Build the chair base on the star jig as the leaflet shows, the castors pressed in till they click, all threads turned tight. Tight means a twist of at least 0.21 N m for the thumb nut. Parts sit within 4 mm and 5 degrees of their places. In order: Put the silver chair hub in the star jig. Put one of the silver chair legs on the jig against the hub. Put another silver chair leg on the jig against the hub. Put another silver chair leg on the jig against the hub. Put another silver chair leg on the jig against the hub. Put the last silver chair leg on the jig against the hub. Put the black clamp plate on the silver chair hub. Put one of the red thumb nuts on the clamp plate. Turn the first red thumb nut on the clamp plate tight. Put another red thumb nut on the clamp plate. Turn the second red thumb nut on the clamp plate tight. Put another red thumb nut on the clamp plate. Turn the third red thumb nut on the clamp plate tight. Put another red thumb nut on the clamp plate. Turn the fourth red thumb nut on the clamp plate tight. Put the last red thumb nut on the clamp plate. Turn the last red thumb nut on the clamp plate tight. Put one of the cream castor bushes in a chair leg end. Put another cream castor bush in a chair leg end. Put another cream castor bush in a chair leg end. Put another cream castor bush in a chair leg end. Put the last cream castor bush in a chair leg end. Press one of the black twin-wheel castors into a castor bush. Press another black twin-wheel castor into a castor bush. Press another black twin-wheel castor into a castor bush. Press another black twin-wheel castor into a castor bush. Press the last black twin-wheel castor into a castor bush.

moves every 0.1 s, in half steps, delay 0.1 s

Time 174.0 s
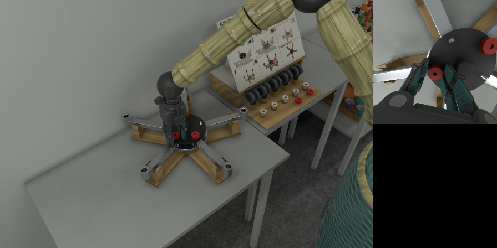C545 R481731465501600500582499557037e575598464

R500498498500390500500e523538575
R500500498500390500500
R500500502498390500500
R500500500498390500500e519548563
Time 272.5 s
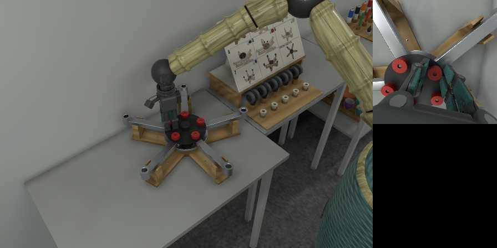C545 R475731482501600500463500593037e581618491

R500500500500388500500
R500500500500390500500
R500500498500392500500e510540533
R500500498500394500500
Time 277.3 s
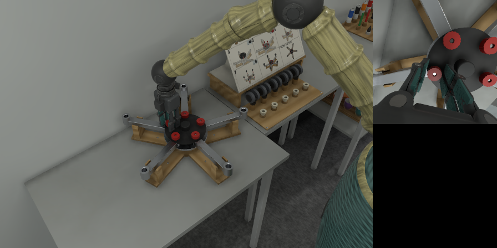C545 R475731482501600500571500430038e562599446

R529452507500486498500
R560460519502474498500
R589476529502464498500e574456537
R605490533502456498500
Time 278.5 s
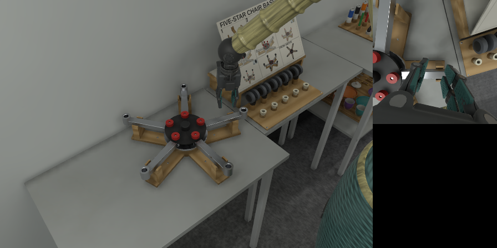C545 R536722501498600507599501513041e618579468

R612500537504452498500e619500536
R611502535504454498500e621506534
R603514532504456500500e609512535
R591530529504462500500e587518534
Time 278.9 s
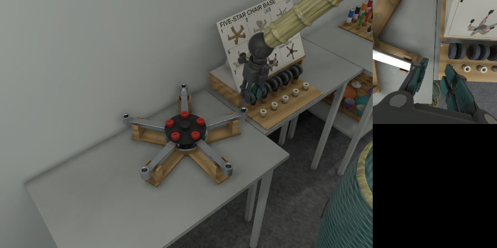C545 R557722508495600508590501543041e638580475

R566550524502472498500e545522531
R543562515502482498500e503522529
R521558509502492498500e477516521
R508544503
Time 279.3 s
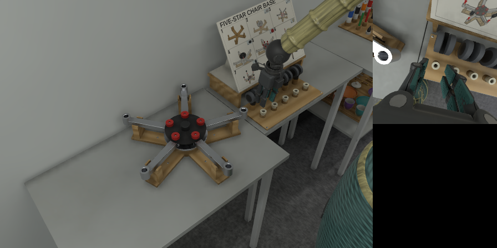C545 R570734512493599508580501560041e650585482

R502524498
R500506498500500500500
hold
R500500500
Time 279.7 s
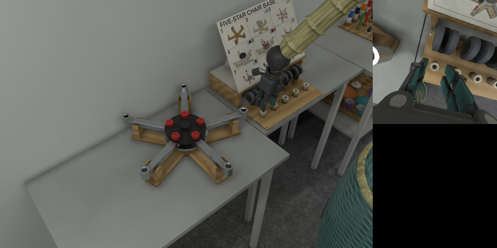C545 R571738512493599508580500560041e646586484

hold
hold
hold
R498500500
hold
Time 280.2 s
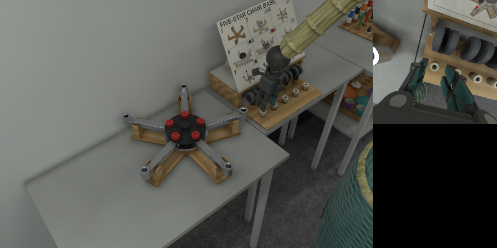C545 R571738513493599508580500560041e646586484

hold
R500498498
hold
R500512498
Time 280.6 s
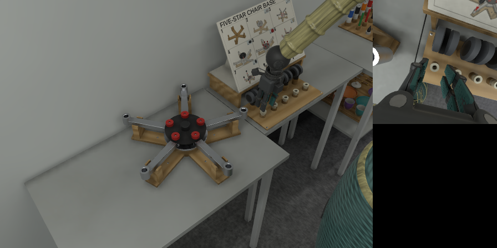C545 R571738513493599508580500560041e646586484

R500534500
R500544500
R498542500
R500530498
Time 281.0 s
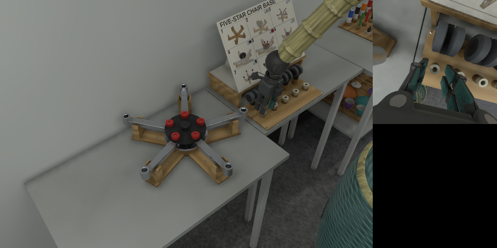C545 R571744513494599508580500560041e640588486

hold
R500502500
Re504502502
R500500500500498500472
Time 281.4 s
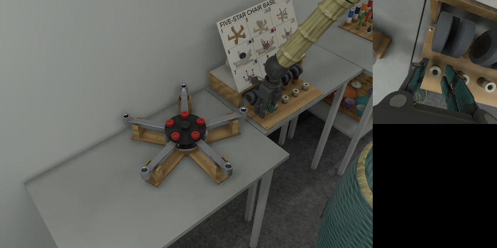C545 R571748513493599508580500560041e636589487

hold
hold
hold
hold
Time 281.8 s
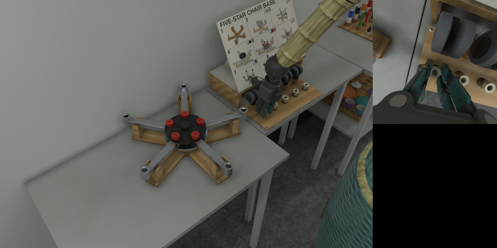C545 R571749513493599508579500561021e636590487

hold
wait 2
R500476498
R500448498
R498422498e567478478
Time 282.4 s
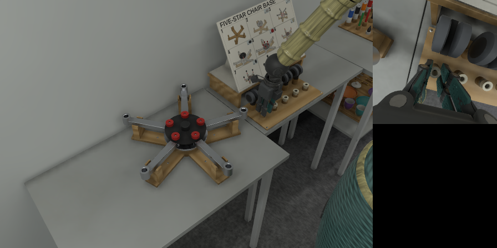C545 R571745513493599508580501561021e638589487

R494408499e574480474
R474402497e555482474
R447404492e525484477
R415432488e471492489
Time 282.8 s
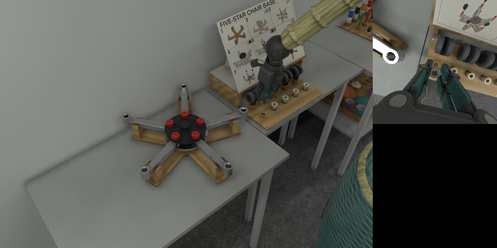C545 R567725512493599508579501561021e652584481

R391464485e429500502
R379488486500500500500e405506507
R379498486e401512506
R379500484e399516504
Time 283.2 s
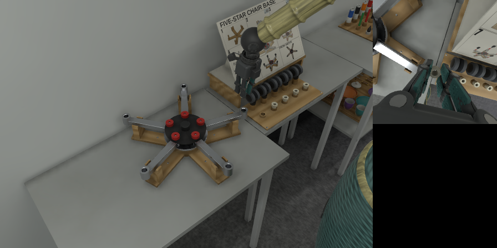C545 R544718509494599508580499561021e639583480

R377500483e401520500
R377500483e402524498
R379502484e404526497
R377500483e404528495
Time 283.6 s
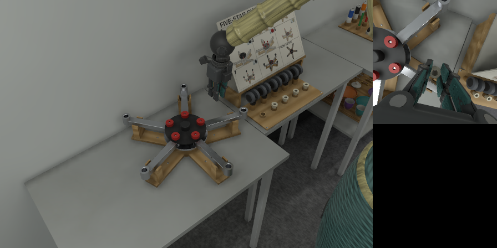C545 R514718505494599508580500561021e612589479

R377502483e404534493
R377502485e406538491
R379500486e409540489
R379500484e409544485
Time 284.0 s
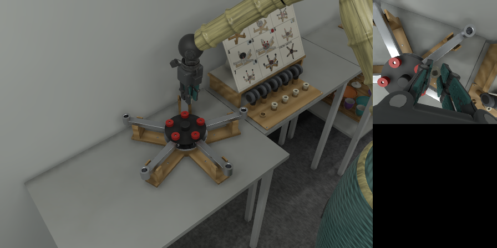C545 R491718503494600508580500561021e596594478

R377502483e407548483
R379502484e410554481
R379500486e410558479
R379502484e410564477
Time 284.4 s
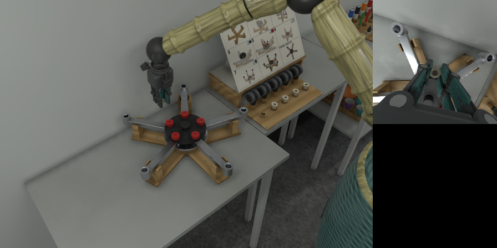C545 R464718499494600508580500561021e576605474

R381502486e411570473
R389502485e417572472
R405504489e429568473
R436512492e450552482
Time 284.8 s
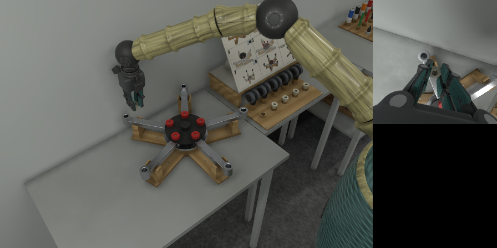C545 R437718496494600508579500561021e553624467

R466522496
R486516498
hold
hold
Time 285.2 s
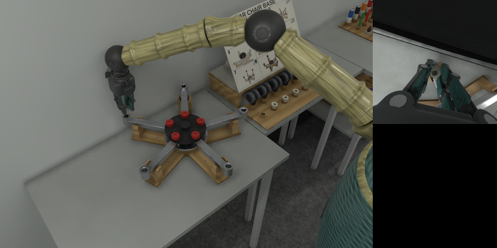C545 R433721495493599508579500561021e550629466

R500498500
hold
R496502498
R493506493
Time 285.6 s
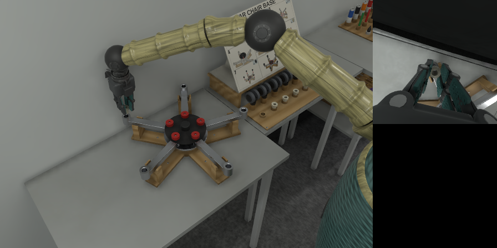C545 R433721495493599508579500561021e549629466

R495510493
R498514498
R500518500
R500520500
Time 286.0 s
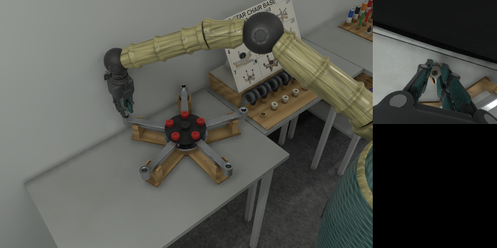C545 R432724494493599509579500561021e548630466

R500522500
R500520500
R500514500
R500506500
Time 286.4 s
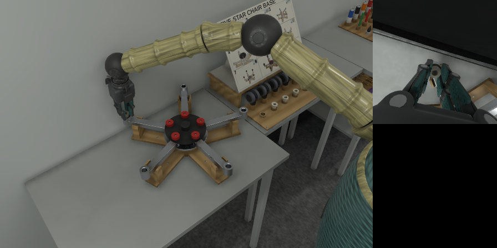C545 R432728494493599508579500561021e547632466

R500502500
hold
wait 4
R502498500
hold
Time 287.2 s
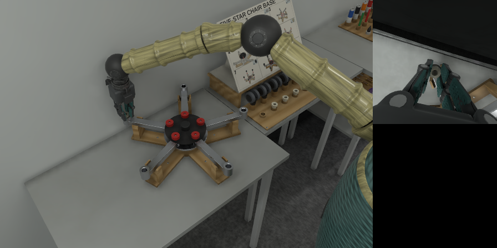C545 R432729494493599508579500561021e547632466

hold
hold
R502500500500500500513
hold
hold
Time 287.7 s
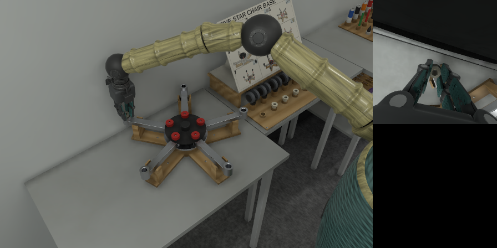C545 R432729495493599508579500561026e547632466

hold
hold
hold
R502476500
R510456501500500500506
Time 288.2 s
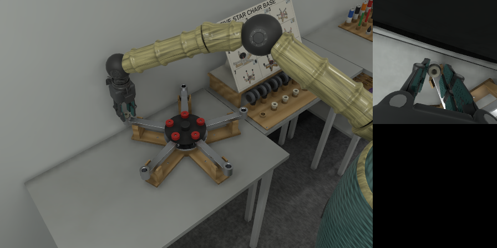C545 R432729495493599508579500561034e548632466

R548460506
R587480510e571428531
R609490515
R615496516
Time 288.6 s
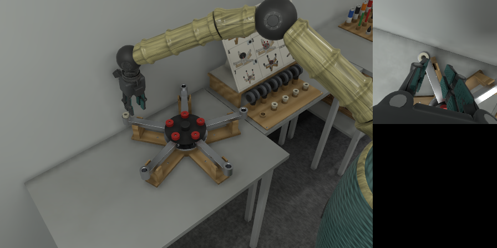C545 R445722496493599509579500561040e556621469

R615500514
R615500514
R617500516e586450526
R619500516
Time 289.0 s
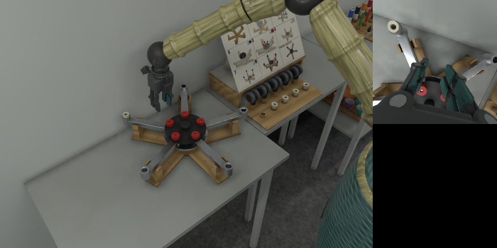C545 R473722500492599509579501561040e580603476

R617500516
R615498514
R617498516e587464514
R617500518e589468517
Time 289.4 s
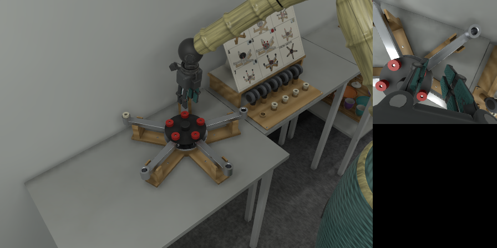C545 R496721503492599509579501561040e594595478

R615500516e587472512
R615500516e590474507
R615500518e590478505
R616500520e592480505
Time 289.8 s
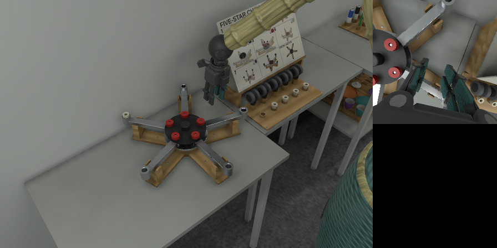C545 R521721507492599508579501561040e615589481

R616500526e592484505
R614500528e594488505
R613498532e594494505
R613498533e597498501
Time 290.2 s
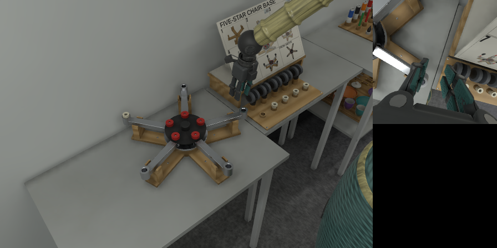C545 R546721512492599508579501561040e636585482

R613500533e597500499
R611504533e593504497
R603514532e579508499
R591530529e558510503
